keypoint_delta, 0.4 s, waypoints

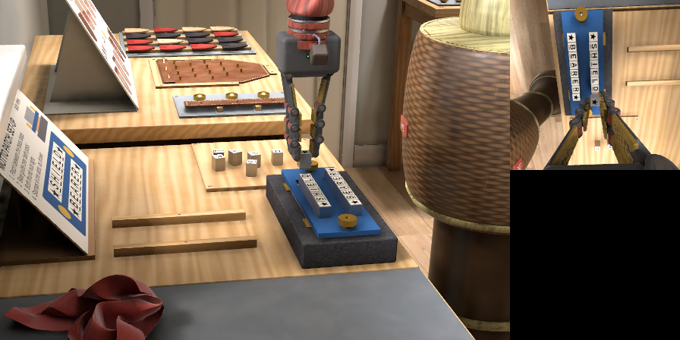R 85 448 1277, 0 100 0, -98 0 -19, 18. Camera 555, 1 36 93, 100 -1 0

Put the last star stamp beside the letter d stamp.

R499508498495500500506500502
